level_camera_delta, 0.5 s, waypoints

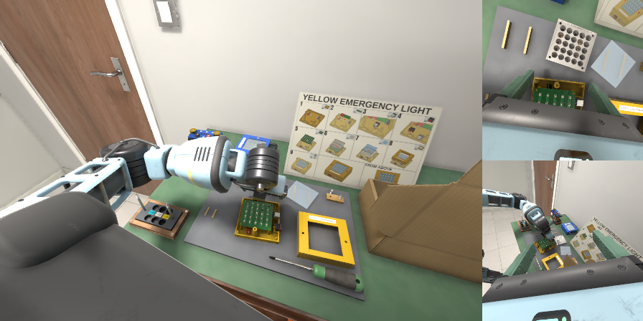R 312 67 116, -56 35 75, 63 -41 66, 110. L 68 458 379, 11 89 44, 96 1 -27, 105. Base. Camera 1416, 0 66 75, 100 0 0

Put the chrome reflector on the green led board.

R500500500 L522499561502512499500
